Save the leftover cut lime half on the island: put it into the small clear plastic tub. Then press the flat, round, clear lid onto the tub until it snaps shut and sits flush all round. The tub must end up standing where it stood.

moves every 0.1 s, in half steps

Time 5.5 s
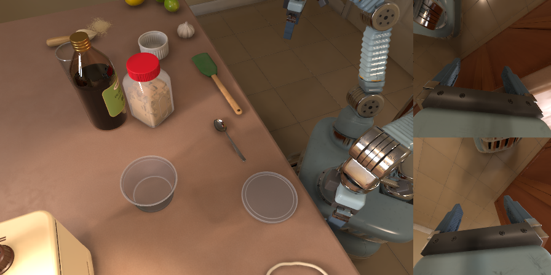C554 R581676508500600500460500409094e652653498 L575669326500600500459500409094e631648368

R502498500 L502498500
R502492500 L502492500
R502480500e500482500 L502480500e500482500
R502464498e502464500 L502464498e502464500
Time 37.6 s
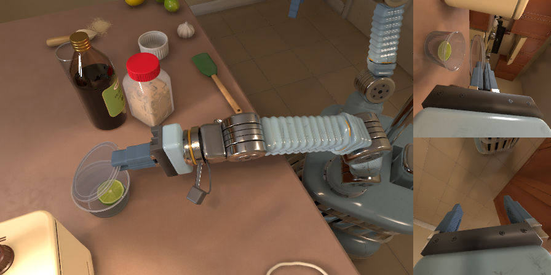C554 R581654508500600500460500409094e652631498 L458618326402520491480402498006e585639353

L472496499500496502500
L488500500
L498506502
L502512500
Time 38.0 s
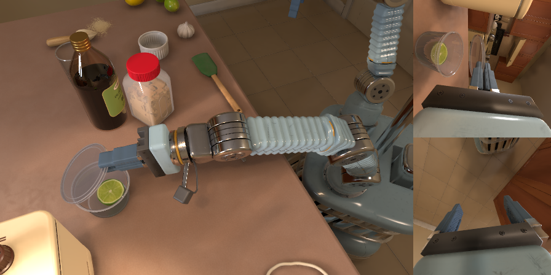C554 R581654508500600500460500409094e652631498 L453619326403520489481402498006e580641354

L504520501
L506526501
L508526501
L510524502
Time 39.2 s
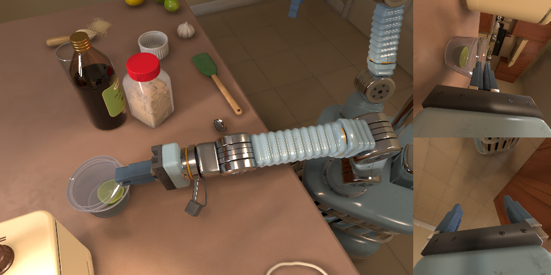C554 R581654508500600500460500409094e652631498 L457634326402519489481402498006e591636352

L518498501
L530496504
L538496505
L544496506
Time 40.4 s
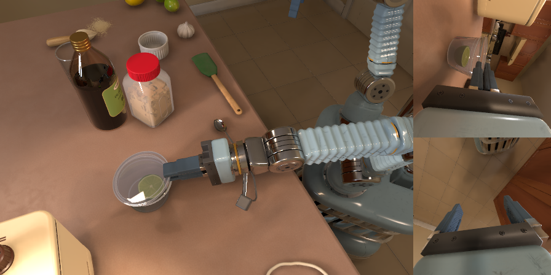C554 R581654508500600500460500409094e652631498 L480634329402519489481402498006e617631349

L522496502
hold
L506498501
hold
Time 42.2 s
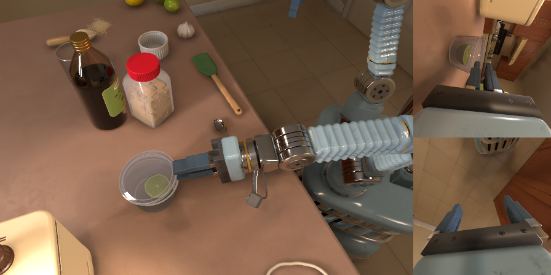C554 R581654508500600500460500409094e652631498 L485634330403520490480402498013e621630350

L516508501
L512514500
L508516501
L506514501
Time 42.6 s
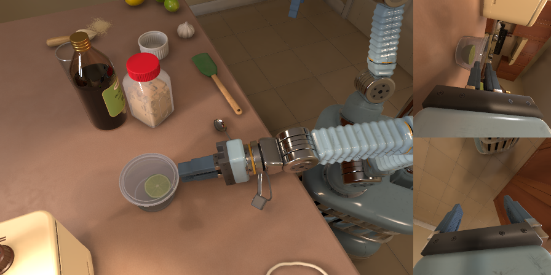C554 R581654508500600500460500409094e652631498 L488637330403520490480402497013e624630350

L506508501
hold
hold
hold
L506498499
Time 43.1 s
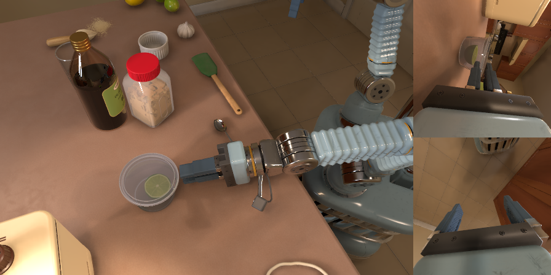C554 R581654508500600500460500409094e652631498 L488639331403520490480402498013e624630350

L512496500
L518488501
L520482504
L516468503
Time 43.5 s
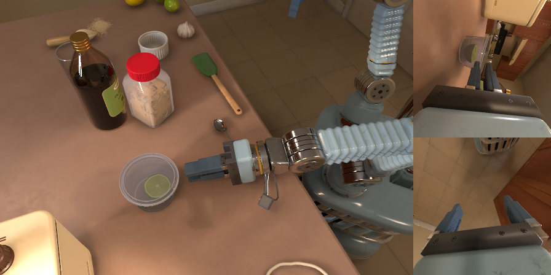C554 R581654508500600500460500409094e652631498 L491637331403520490480402498013e627630350

L508460501501500496487
L488462498500500490500
L466472496501500482500
L446486494503500474500
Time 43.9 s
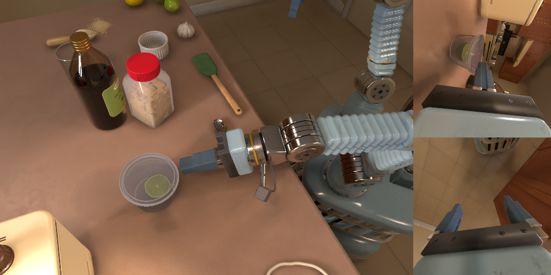C554 R581654508500600500460500409094e652631498 L488631330404528490473404497000e621630351

L436498492504500470500
L436502492504500470500
L442502493503500472500
L458500494502500480500
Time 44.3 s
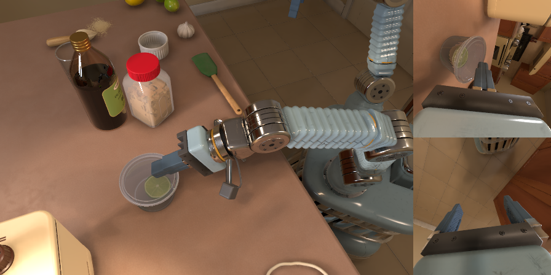C554 R581654508500600500460500409094e652631498 L474632329414550491450413495000e598634351

L474498497500500488500
L490494498
L498496500
L502496500500500500500
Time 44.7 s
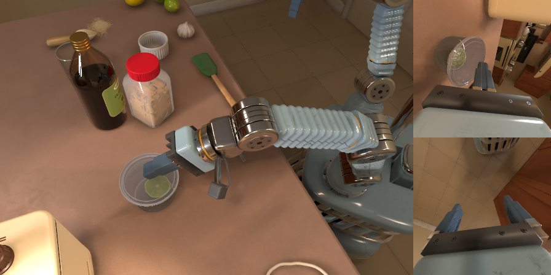C554 R581654508500600500460500409094e652631498 L471632328416553491447415495000e590637352

hold
hold
L502500500
L502506500
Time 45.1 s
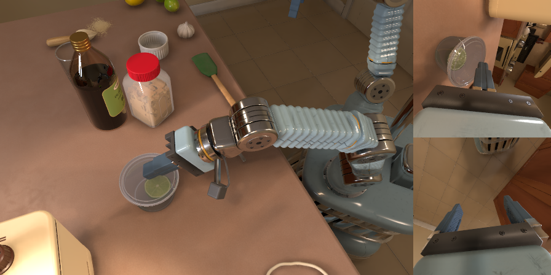C554 R581654508500600500460500409094e652631498 L471632328416553491447415495000e589637352

L502512500
L502516500
L502518500
L502514500
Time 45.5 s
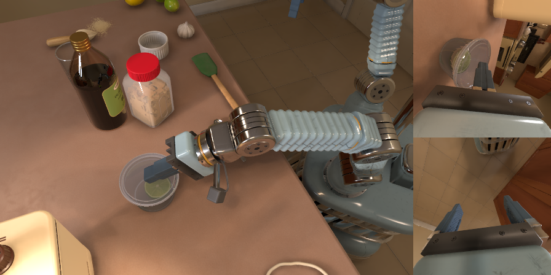C554 R581654508500600500460500409094e652631498 L471636328416553491447415495000e592636352

L500512498
L500516500
L498520500
L498524500
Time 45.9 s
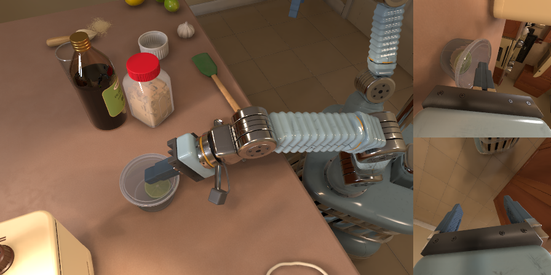C554 R581654508500600500460500409094e652631498 L471637328415551491449414495000e593635352

L496526499501500496500
L494526501
hold
hold
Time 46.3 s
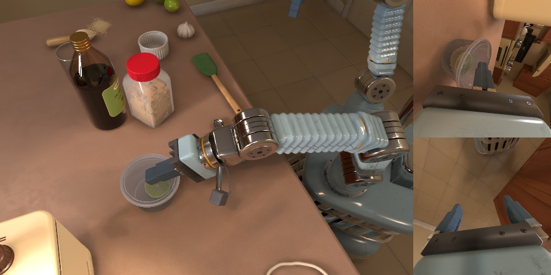C554 R581654508500600500460500409094e652631498 L471637328414550491450414495000e594635351

L496516501501500492517
L498504502
L506490501501500494500
L514478503501500496500
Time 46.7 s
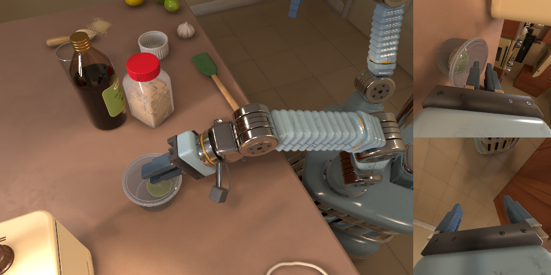C554 R581654508500600500460500409094e652631498 L472635328415551491449414495017e593635352

L535468509499500506500
L554462514499500516500
L572472516497500526500
L574488516496500534500e628476502
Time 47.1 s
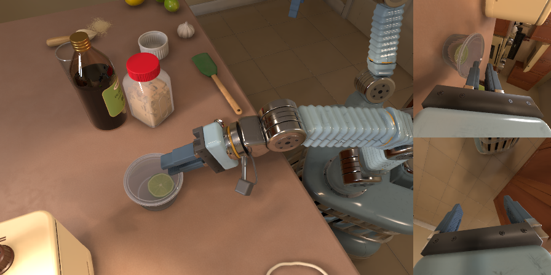C554 R581654508500600500460500409094e652631498 L481630330410542490458409495017e608631351

L563498512497500538500
L544502502497500538500
L525506497497502536500
L516510491496500534500
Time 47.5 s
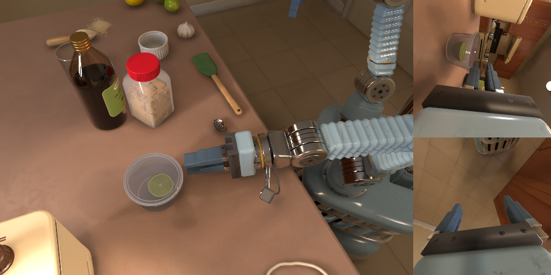C554 R581654508500600500460500409094e652631498 L491631331401512490488401498017e627630351

L509522494497500526500
L507530497497500516500
L498530498499500508500
L488524498
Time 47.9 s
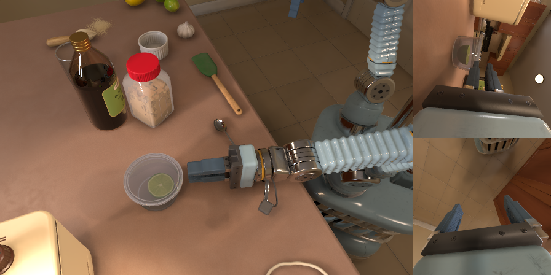C554 R581654508500600500460500409094e652631498 L491637330401502489498400500017e629631347

L482514499
L480504498
L484498499
L490496498
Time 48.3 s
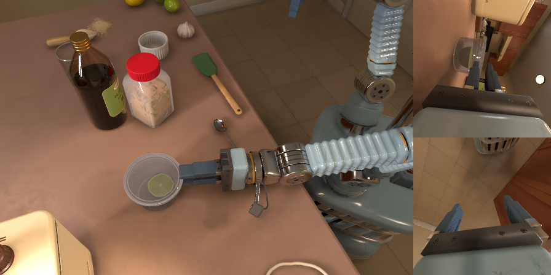C554 R581654508500600500460500409094e652630498 L487639330401502489498400500017e625631347

hold
hold
hold
L502496500500500500497
hold
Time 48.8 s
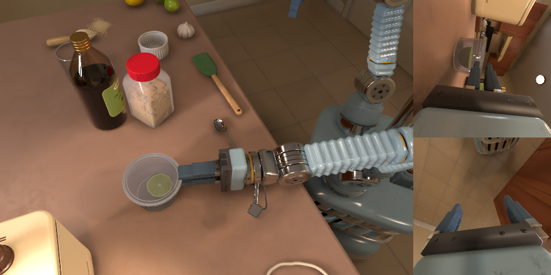C554 R581654508500600500460500409094e652630498 L487639330401502489498400500014e624631347

L502496500500500500497
hold
L502496500500500500497
hold
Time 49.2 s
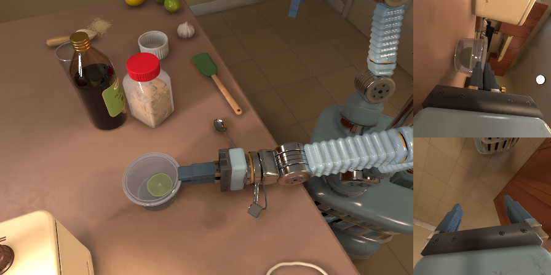C554 R581654508500600500460500409094e652630498 L486639330401502489498400500007e624631347

L502496500500500502497
hold
L502496500500500500500
L502494500500500500508
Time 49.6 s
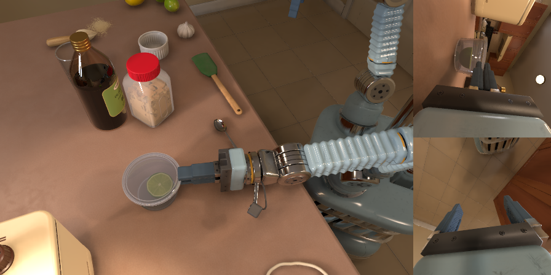C554 R581654508500600500460500409094e652630498 L486639330401502489498400500006e624631347

L502490500
L504488501
L504488501
L502490500
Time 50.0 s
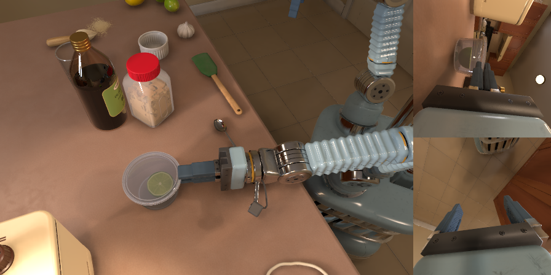C554 R581654508500600500460500409094e652630498 L487637330401502489498400500006e624631347

L502492500
L502494500
hold
hold
L500498500
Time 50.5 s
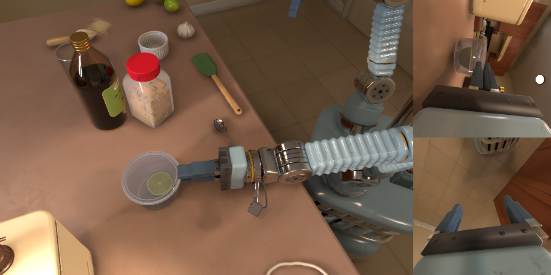C554 R581654508500600500460500409094e652630498 L486637330401502489498400500006e624631347

L500500500
L498502498
L496502497
L496502497
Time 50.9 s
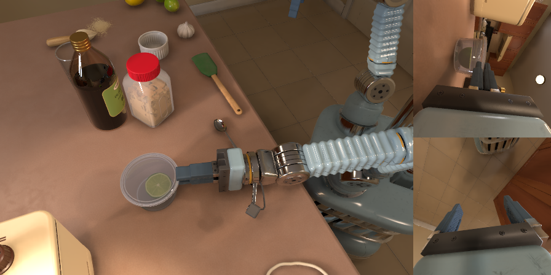C554 R581654508500600500460500409094e652630498 L485638329401502489498400500006e623631346

L498502498500500500511
hold
hold
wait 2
L510496500
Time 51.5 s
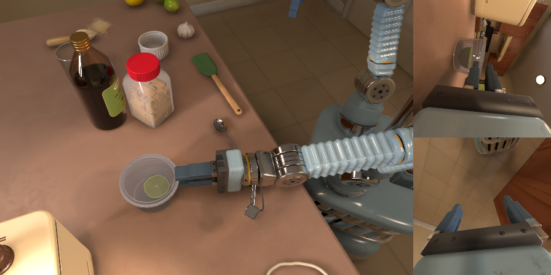C554 R581654508500600500460500409094e652630498 L485638329401502489498400500017e623632346

L520494502
L532486504
L542472506500500500532
L550452505501500496500
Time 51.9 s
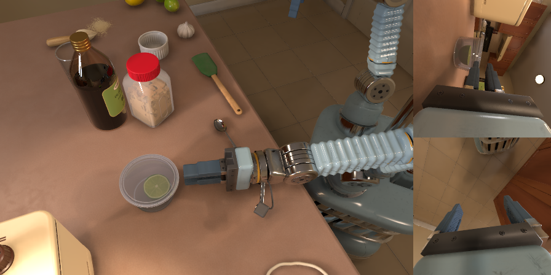C554 R581654508500600500460500409094e652630498 L491636330401502489498400500021e628631347

L556434507501500492500
L556424507501500486500
L552424506501500482500
L540440504501502482500
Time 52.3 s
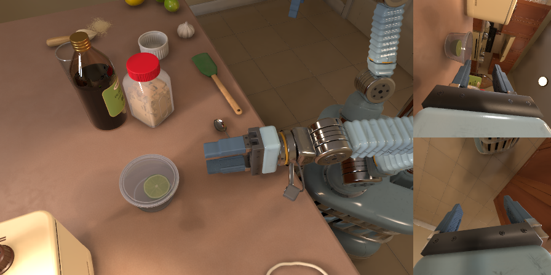C554 R581654508500600500460500409094e652630498 L500624331401509489491400499049e637631351

L528458503503502486500
L514478503
hold
hold
hold
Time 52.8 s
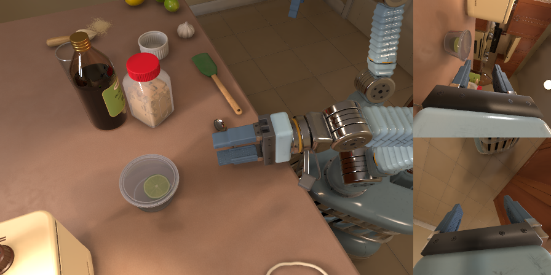C554 R581654508500600500460500409094e652631498 L505617331402517490483402498049e637631351

hold
hold
hold
hold
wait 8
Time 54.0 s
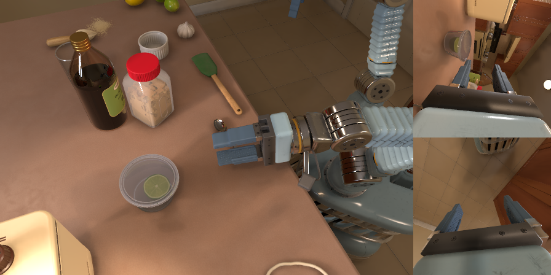C554 R581654508500600500460500409094e652630498 L505617331402517490483401498049e637631351

hold
hold
hold
